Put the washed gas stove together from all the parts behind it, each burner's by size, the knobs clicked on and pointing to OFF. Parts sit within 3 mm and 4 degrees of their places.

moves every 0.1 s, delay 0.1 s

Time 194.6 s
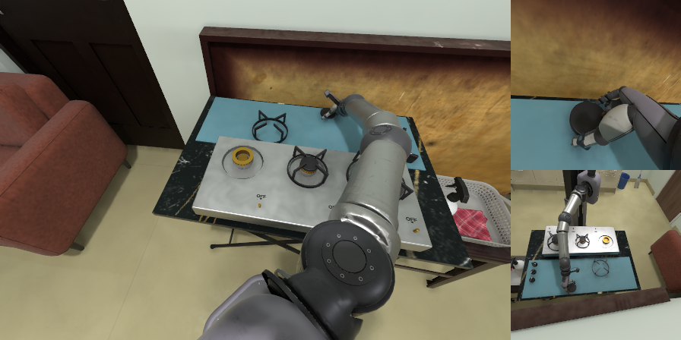C555 R577639422463586535568500573044t513500605i513578606m505536562r491534555e565577319 E460555

Ri500497500
Rt500503500i500497500
Rt500499500i500501500
Rt500507500i500493500m500500499r500500499
Rt501515500i501485500m500500497r500500497
R499497498t501521499i501480499
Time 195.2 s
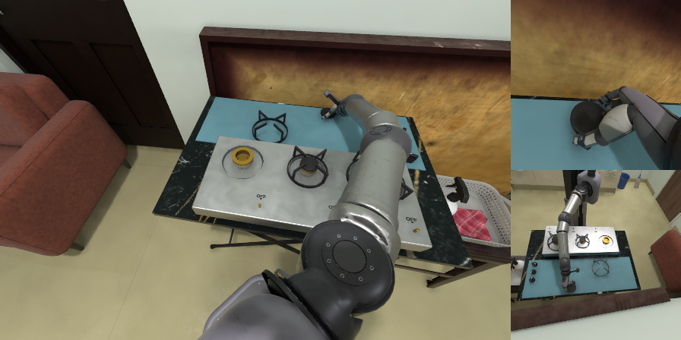C555 R577639422463586535568500573042t513502605i513576606m505536562r491534555e565577319 E460555

R499492498m500500497
R498485497500499500500t501521498i501480498m500500497r500500498
R492477493500497501500r500500498
R485471486500494501500m500500497r500500498
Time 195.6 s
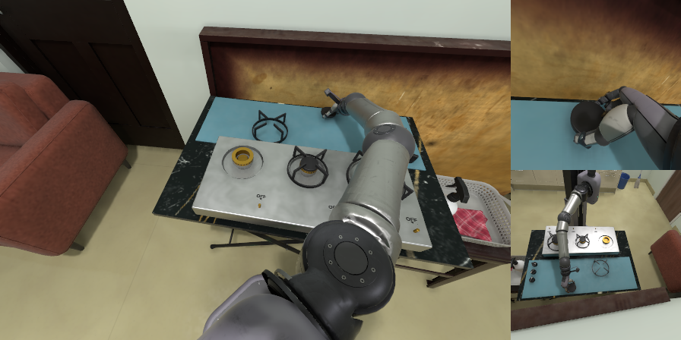C555 R576637422463586535568500574039t512504605i512574606m505537558r491534552e566576318 E460555

R474469477500490500500r500500498
R465470469500486500500
R459472465500483500500m500500498r500501498
R456476462500481500500
